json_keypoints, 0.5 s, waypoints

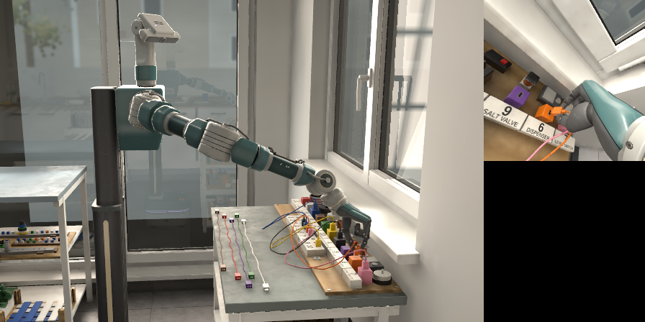R 689 -457 893, 3 -17 -99, 100 -7 5, 4, tips 15 33 124, 16 60 125, 7 45 63, -10 43 56, -22 42 51. Base. Camera 187 -1806 1434, 11 97 -20, 99 -11 1
{"arm": {"points": [684.9, -436.9, 1011.1, 677.0, -455.8, 892.2, 701.1, -457.6, 893.4], "thumb": [15.3, 33.3, 124.1], "index": [15.6, 59.9, 125.1], "middle": [6.9, 45.3, 62.7], "ring": [-10.2, 43.2, 55.8], "little": [-21.8, 42.2, 50.9]}, "base": [0.0, 0.0, 0.000]}

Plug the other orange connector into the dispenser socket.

{"arm": {"points": [684.0, -425.9, 1006.3, 677.6, -454.3, 889.4, 697.5, -455.7, 890.4], "thumb": [16.3, 48.1, 119.7], "index": [17.7, 46.5, 120.2], "middle": [6.9, 45.3, 62.6], "ring": [-10.4, 42.7, 56.0], "little": [-21.4, 42.2, 50.9]}}
